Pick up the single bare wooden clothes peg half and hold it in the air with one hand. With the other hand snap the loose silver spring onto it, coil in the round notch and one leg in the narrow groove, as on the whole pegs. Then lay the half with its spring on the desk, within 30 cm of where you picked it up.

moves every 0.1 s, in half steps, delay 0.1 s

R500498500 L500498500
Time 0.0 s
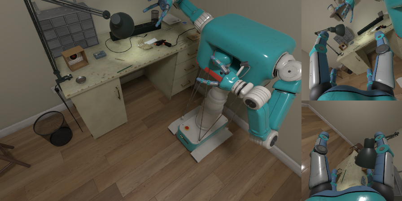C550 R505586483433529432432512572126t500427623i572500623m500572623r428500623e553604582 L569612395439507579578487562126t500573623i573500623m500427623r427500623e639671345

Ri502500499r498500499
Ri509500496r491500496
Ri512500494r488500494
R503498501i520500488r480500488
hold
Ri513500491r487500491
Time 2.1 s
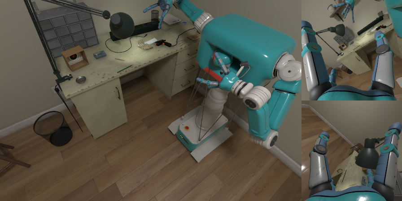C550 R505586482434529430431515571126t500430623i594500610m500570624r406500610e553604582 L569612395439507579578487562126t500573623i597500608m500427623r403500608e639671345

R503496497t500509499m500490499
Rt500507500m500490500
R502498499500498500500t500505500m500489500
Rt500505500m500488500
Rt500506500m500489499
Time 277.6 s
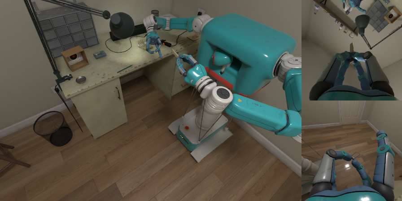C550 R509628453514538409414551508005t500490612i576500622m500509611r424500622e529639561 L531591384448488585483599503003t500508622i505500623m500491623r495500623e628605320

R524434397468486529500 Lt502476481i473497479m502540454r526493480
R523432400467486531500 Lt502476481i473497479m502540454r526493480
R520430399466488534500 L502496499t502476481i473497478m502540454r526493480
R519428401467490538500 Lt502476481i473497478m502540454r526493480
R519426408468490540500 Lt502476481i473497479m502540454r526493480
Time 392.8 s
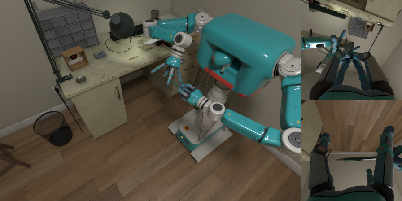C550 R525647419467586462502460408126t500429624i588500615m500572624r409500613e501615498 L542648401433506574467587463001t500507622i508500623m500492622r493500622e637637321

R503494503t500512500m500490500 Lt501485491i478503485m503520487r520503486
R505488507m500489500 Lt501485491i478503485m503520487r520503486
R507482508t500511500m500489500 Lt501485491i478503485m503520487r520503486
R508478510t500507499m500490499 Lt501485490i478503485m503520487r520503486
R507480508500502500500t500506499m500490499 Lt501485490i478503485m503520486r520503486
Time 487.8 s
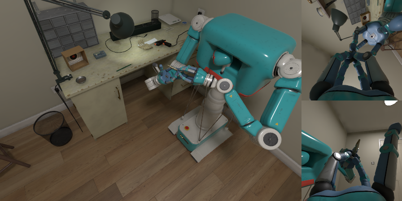C550 R534628411558426466494538408007t500490623i592500612m500510623r407500612e550681484 L539625409410498544517591539003t500508622i505500622m500491623r495500623e630659337

Ri498500502m500492497r503500502 Li471497475m499537463r531497473
Li471497475m499537463r531497473
Ri499500501r504500503 Li471497475m499537463r531497473
Rr505500504 Li471497475m499537463r531497473
Li471497475m499537463r531497473
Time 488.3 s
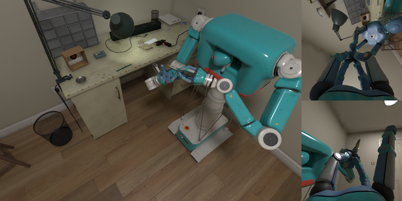C550 R534628411558426466494538408007t500491624i589500614m500511624r411500615e550681484 L539625409410498544517591539003t500508622i505500622m500491623r495500623e630659337

Rr502500501 Li471497475m499537463r531497473
Rr498500498 Li471497475m499537463r531497473
Li471497475m499537463r531497473
Li471497475m499537463r531497473
Li471497475m499537463r531497473
R500498500501502502500 Li471497475m499537463r531497473
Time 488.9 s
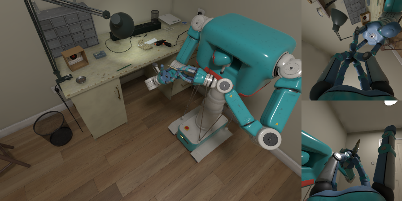C550 R534628411558426466494538408007t500491624i589500615m500511624r416500618e550681484 L539625409410498544517591539003t500508622i505500622m500491623r495500623e630659337

R501498502501510502500 Li471497475m499537463r531497473
R501496504503518501500 Li471497475m499537463r531497473
R503496503503522501500 Li471497475m499537463r531497473
R501496504503524501500 Li471497475m499537463r531497473
R500496504506528504500 Li471497475m499537463r531497473
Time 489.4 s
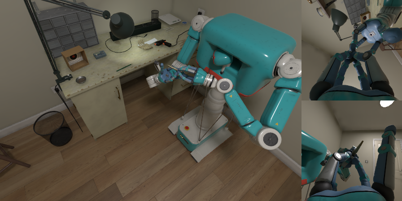C550 R534628411552427455479540411007t500491624i589500615m500511624r416500618e554683488 L539625409410498544517591539003t500508622i505500622m500491623r495500623e630659337

R500496504509532507500 Li471497475m499537463r531497473
R498496507508532510500 Li471497475m499537463r531497473
R498496507508532510500 Li471497475m499537463r531497473
R500496506510532509500e524512525 Li471497475m499537463r531497473
R500496506510532511500 Li471497475m499537463r531497473
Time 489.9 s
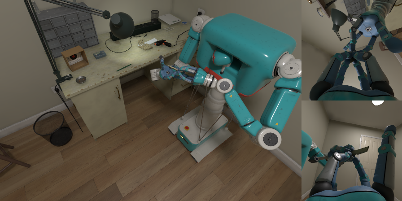C550 R533628412543435437453543423007t500491624i589500615m500511624r416500618e558686494 L539625409410498544517591539003t500508622i505500622m500491623r495500623e630659337

R501496504509532512500 Li471497475m499537463r531497473
R501496504507532512500 Li471497475m499537463r531497473
R503496503506532515500 Li471497475m499537463r531497473
R503496503506532515500 Li471497475m499537463r531497473
R503498503507532512500 Li471497475m499537463r531497473
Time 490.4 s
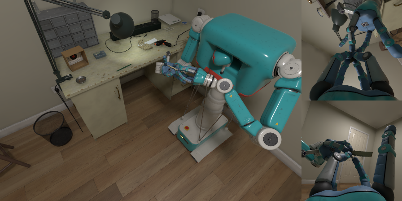C550 R533628413528445421427541445007t500491624i589500615m500511624r416500618e564689501 L539625409410498544517591539003t500508622i505500622m500491623r495500623e630659337

R503498503507532512500 Li471497475m499537463r531497473
R503496503505528513500 Li471497475m499537463r531497473
R501496502502524512500 Li471497475m499537463r531497473
R503498501502522510500 Li471497475m499537463r531497473
R503498501502522510500 Li471497475m499537463r531497473
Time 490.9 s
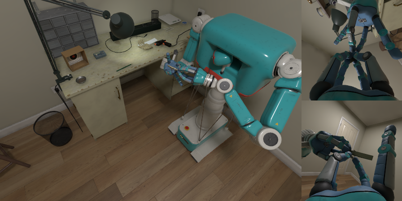C550 R533628413509451413410533471006t500491624i589500615m500511624r415500618e571690506 L539625409410498544517591539003t500508622i505500622m500491623r495500623e630659337

R503496501500514506500 Li471497475m499537463r531497473
Li471497475m499537463r531497473
Li471497475m499537463r531497473
Li471497475m499537463r531497473
Li471497475m499537463r531497473
Li471497475m499537463r531497473
Li471497475m499537463r531497474
Li471497475m499537463r531497474
R500498500501502502500 Li471497475m499537463r531497473
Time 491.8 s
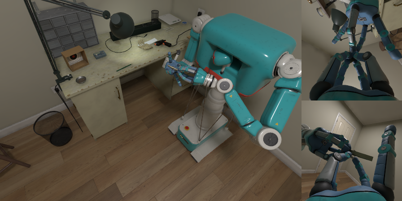C550 R533628413505451413408531477006t500491624i589500615m500511624r415500618e573691506 L539625409410498544517591539003t500508622i505500622m500491623r495500623e630659337

R503498501503508503500 Li471497475m499537463r531497473
R505498502505514507500 Li471497475m499537463r531497473
R505498502505518509500 Li471497475m499537463r531497473
R503498501505518507500 Li471497475m499537463r531497474
R501496502503512503500 Li471497475m499537463r531497474
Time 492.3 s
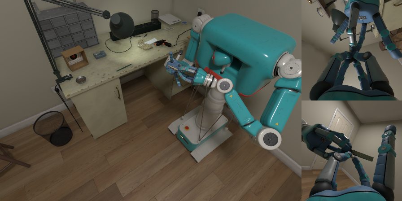C550 R533628413498455411404527489007t500491624i589500615m500511624r415500618e576691507 L539625409410498544517591539003t500508622i505500622m500491623r495500623e630659337

Li471497475m499537463r531497473
Li471497475m499537463r531497473
Rt500505497m500491495 Li471497475m499537463r531497473
Rt500504498m500493496r497500498 Li471497475m499537463r531497473
Rt500501499m500498499r499500499 Li471497475m499537463r531497473
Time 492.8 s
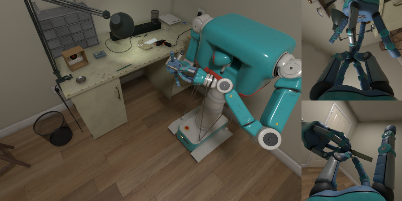C550 R533628413495456411404526492007t500491624i589500615m500511624r415500618e576691507 L539625409410498544517591539003t500508622i505500622m500491623r495500623e630659337

Rt500499500m500501500r499500500 Li471497475m499537463r531497474
Rt500498500m500502500 Li471497475m499537463r531497474
Rt500497500m500503500r499500500 Li471497475m499537463r531497474
Rt500495500m500504500 Li471497475m499537463r531497473
Rt500492500i503500497m500506500r495500496 Li471497475m499537463r531497473
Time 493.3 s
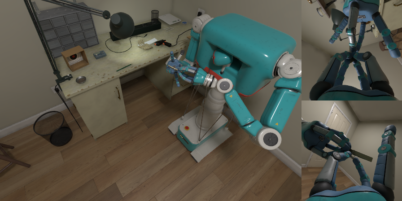C550 R533628413495456410404526492011t500489624i589500615m500513624r415500617e576691507 L539625409410498544517591539003t500508622i505500622m500491623r495500623e630659337

Rt500492500i505500496m500503500 Li471497475m499537463r531497474
Rt500492500i506500495r490500492 Li471497475m499537463r531497474
Rt500493501i506500495r490500492 Lt500474479i468497469m499539457r534497468
Rt500494501m500500499 Lt500471476i465498464m499541452r537498462
R502498499r496500496 Lt500469472i463498458m500542446r539498456
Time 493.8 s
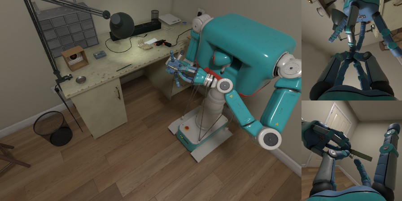C550 R533628414495456410404526492022t500482622i594500610m500517624r410500614e576691507 L539625409410498544517591539003t500508622i505500622m500491623r495500623e630659337

Rt500500501i501500499r497500497 Lt500473477i467497467m499540455r535497465
Rt500503500i501500499r497500497 Lt500477483i471497476m499536465r530497474
Rt500504500r495500496 Li471497476m499536465r530497474
R501498502500498500500t500504500 Li471497475m499537463r531497473
R501500502499496498500 Li471497475m499537463r531497474
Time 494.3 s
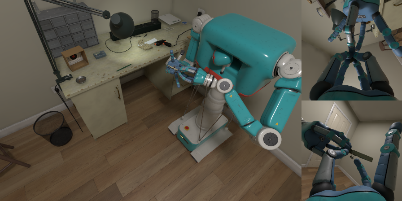C550 R533628413495456411404526492023t500481623i595500610m500517623r409500613e576691507 L539625409410498544517591539003t500508622i505500622m500491623r495500623e630659337

R499504503499492496500t500503500i502500498r497500497 Li471497474m499537463r531497473
R499506503498488494500t500503499 Li471497474m499537463r531497473
R499504503495480493500 Li471497474m499537463r531497473
R499502503494474489500t500500499r497500498 Li471497475m499537463r531497473
R497500503491468488500t500499500 Li471497475m499537463r531497473
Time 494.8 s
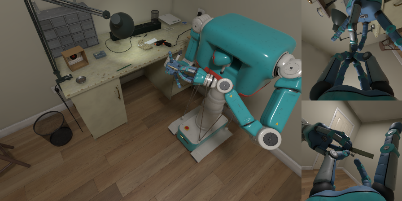C550 R533630414505453412407530479019t500485623i595500610m500517623r406500611e572690508 L539625409410498544517591539003t500508622i505500622m500491623r495500623e630659337

R498500501491462488500 Li471497475m499537463r531497473
R497500499491460486500r499500499 Li471497474m499537463r531497473
R497500499491460486500 Li471497474m499537463r531497473
R498498501491460488500 Li471497475m499537463r531497473
R498498501491460488500 Li471497475m499537463r531497473
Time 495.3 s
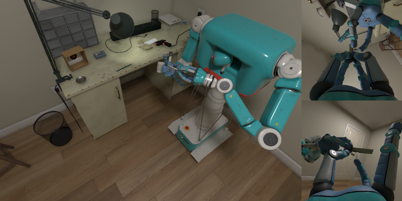C550 R533630414529444422426538445020t500484623i595500610m500517623r403500608e563689502 L539625409410498544517591539003t500508622i505500622m500491623r495500623e630659337

R497498499491462488500 Li471497475m499537463r531497473
R499498496494464489500 Li471497474m499537463r531497473
R499498496494464489500 Li471497474m499537463r531497473
R499498496494464489500 Li471497474m499537463r531497473
R500496496494464489500 Lt500476482i471497474m499537463r531497473
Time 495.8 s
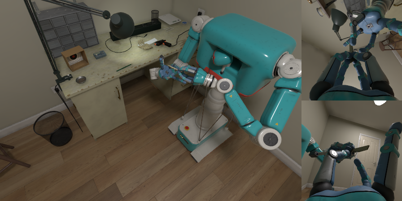C550 R532630414547435441454539420020t500484623i595500610m500517623r403500608e555685495 L539625409410498544517591539003t500508622i505500622m500491623r495500623e630659337

R500496496494466489500 Li471497474m499537463r531497473
R501496497493472492500 Li471497474m499537463r531497473
R501494497495476493500 Li471497474m499537463r531497473
R500492496497484497500 Li471497474m499537463r531497473
R500492496499492498500 Li471497474m499537463r531497473
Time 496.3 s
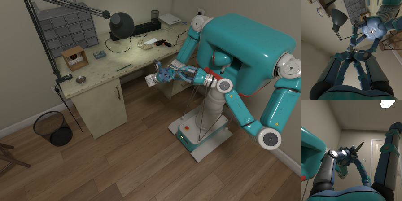C550 R532629413555428458480537409020t500484623i595500610m500517623r403500608e551682489 L539625409410498544517591539003t500508622i505500622m500491623r495500623e630659337

R501492497499496498500 Li471497474m499537463r531497473
R502494499499496498500 Li471497474m499537463r531497473
R502496499 Li471497474m499537463r531497473
Li471497474m499537463r531497473
Li471497474m499537463r531497473
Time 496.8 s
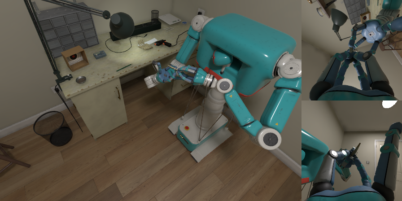C550 R532628412556427462485537408020t500484623i595500610m500517623r403500608e550681487 L539625409410498544517591539003t500508622i505500622m500491623r495500623e630659337

Li471497474m499537463r531497473
Li471497474m499537463r531497473
Li471497474m499537463r531497473
Li471497474m499537463r531497473
Li471497474m499537463r531497473
Rt500503500i501500499m500497500 Li471497474m499537463r531497473
R500498500497494499500t500502499m500497499r501500501 Li471497474m499537463r531497473
R500496500496488495500t500504498i499500501m500494497r505500504 Li471497474m499537463r531497473
R499496498496486495500t500501500i502500498m500499500r501500500 Li471497474m499537463r531497473
R500496500496486495500t500503499i501500499m500496498r501500501 Li471497474m499537463r531497473
R500498500499492496500i499500501m500497499r504500503 Li471497474m499537463r531497473
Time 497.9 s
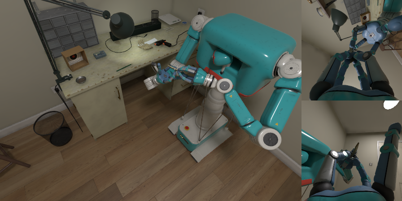C550 R532628412557425467492535407012t500487622i594500611m500513621r407500611e549680484 L539625409410498544517591539003t500508622i505500622m500491623r495500623e630659337

Rt500500501i502500498m500500501r498500498 Li471497474m499537463r531497473
R503496501t500500501m500501501r499500499 Li471497474m499537463r531497473
Rt500502499i500500499m500498499r501500501 Li471497474m499537463r531497473
Rt500500501i502500498m500501501r498500498 Li471497474m499537463r531497473
Rt500503498i501500499m500496498r501500501 Li471497474m499537463r531497473
